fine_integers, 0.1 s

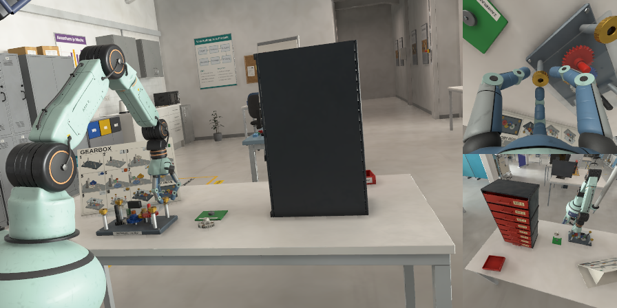R 475 176 92, 0 0 -100, -69 72 0, 38, tips 0 -27 146, 23 13 147, -24 13 146. Base. Camera -524 -1008 472, 75 64 -16, 63 -77 -12
47470,17608,9209,-11676,29153,-12,3780,0,-2665,14636,2330,1337,14654,-2363,1344,14629,0,0,0

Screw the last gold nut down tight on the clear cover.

47482,17637,9213,-18632,25302,-12,3761,0,-2592,14643,2300,1344,14572,-2332,1322,14632,-8,-8,0
